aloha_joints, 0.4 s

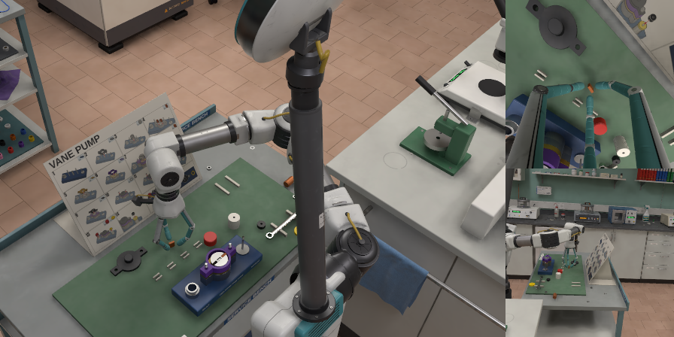R joints 115 30 -97 97 -78 89 -36, 530 -28 34, 0 0 -100, 21 -98 0, 26, tips 0 -19 199, 17 10 200, -16 10 200. Torso joints 210. Camera -281 596 1375, 45 -53 -72, -73 -68 5
[2.010, 0.519, -1.699, 1.694, -1.356, 1.546, -0.628, 0.15, 0.000, -0.019, 0.199, 0.017, 0.010, 0.200, -0.016, 0.010, 0.200, 0.210]

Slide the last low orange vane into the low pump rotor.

[2.008, 0.519, -1.700, 1.695, -1.358, 1.544, -0.628, 0.09, 0.000, -0.015, 0.200, 0.011, 0.007, 0.200, -0.013, 0.007, 0.200, 0.210]
